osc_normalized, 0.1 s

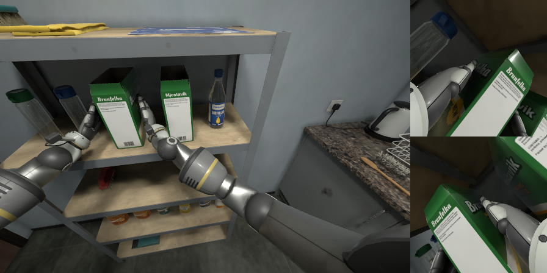R 606 177 1275, 30 95 10, 89 -31 32, 18, tips 47 87 63, 25 114 88, 7 123 92, -11 114 89, -34 104 70. L 606 215 1276, 29 -95 10, -90 -31 -32, 17, tips 47 -87 62, 25 -113 89, 8 -122 92, -11 -114 89, -34 -103 71. Camera 126 -14 1527, 77 -12 -62, -16 -99 0

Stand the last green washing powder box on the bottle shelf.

[-0.095, -0.037, 0.000, 0.000, 0.000, 0.000, 0.92, 0.000, 0.000, 0.000, 0.000, 0.000, 0.000, -0.008, -0.005, 0.006, 0.000, 0.000, 0.000, 0.000, 0.000, 0.000, 0.021, 0.020, -0.022, -0.016, 0.048, 0.051, 0.99, 0.000, 0.000, 0.000, 0.000, 0.000, 0.000, -0.001, 0.009, 0.005, -0.005, -0.008, -0.006, 0.000, 0.000, 0.000]
